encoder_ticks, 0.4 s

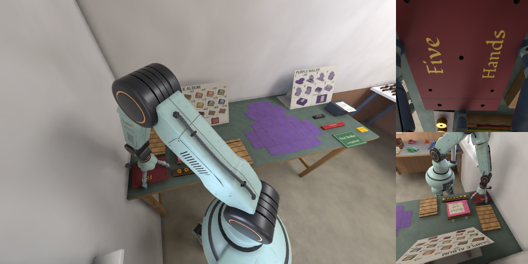R joints -15 38 112 -3 25 75, 429 124 22, -1 0 -100, 56 -83 0, 142, tips 0 -90 142, 77 44 143, -76 44 143. Torso joints 302. Base. Head -43 50. Camera 27 157 731, 47 -45 -76, -69 -73 0
1873,2483,3320,2009,2328,2897,142,0,-90,142,77,44,143,-76,44,143,302,0,0,2048,1554,2612

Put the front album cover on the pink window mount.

1872,2472,3323,2007,2336,2893,142,0,-82,145,67,37,148,-67,38,147,302,0,0,2048,1556,2612
